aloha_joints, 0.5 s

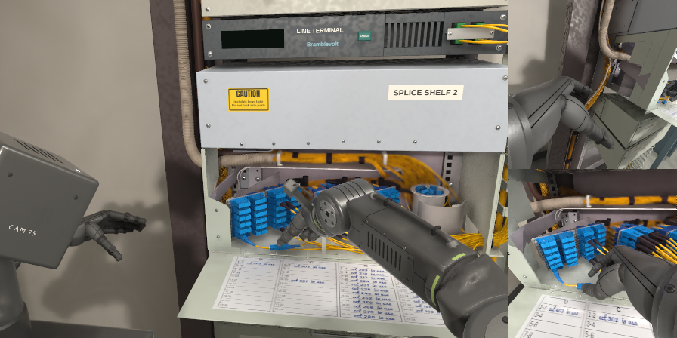R joints 9 109 11 124 109 -40 63, 458 -248 34, 16 65 -74, 98 -19 5, 7, tips 13 25 104, 13 54 105, 5 37 63, -8 34 56, -18 33 50. L joints 42 40 -19 131 66 -59 69, 466 62 10, 5 -89 -46, -95 10 -28, 81, tips 13 10 103, 18 -89 104, 3 -89 105, -11 -90 102, -24 -88 86. Torso joints 492. Camera -257 -323 397, 94 17 -30, 17 -99 -3
[0.737, 0.701, -0.328, 2.281, 1.160, -1.035, 1.198, 1.00, 0.013, 0.010, 0.103, 0.018, -0.089, 0.104, 0.003, -0.089, 0.105, -0.011, -0.090, 0.102, -0.024, -0.088, 0.086, 0.165, 1.903, 0.189, 2.161, 1.909, -0.706, 1.102, 0.09, 0.013, 0.025, 0.104, 0.013, 0.054, 0.105, 0.005, 0.037, 0.063, -0.008, 0.034, 0.056, -0.018, 0.033, 0.050, 0.492]

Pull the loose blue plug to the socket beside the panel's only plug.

[0.737, 0.701, -0.328, 2.281, 1.160, -1.035, 1.198, 1.00, 0.013, 0.010, 0.103, 0.018, -0.089, 0.104, 0.003, -0.089, 0.105, -0.011, -0.090, 0.102, -0.024, -0.088, 0.086, 0.170, 1.855, 0.150, 2.176, 1.879, -0.700, 1.070, 0.11, 0.013, 0.024, 0.105, 0.012, 0.055, 0.105, 0.005, 0.037, 0.063, -0.008, 0.034, 0.055, -0.018, 0.033, 0.050, 0.492]
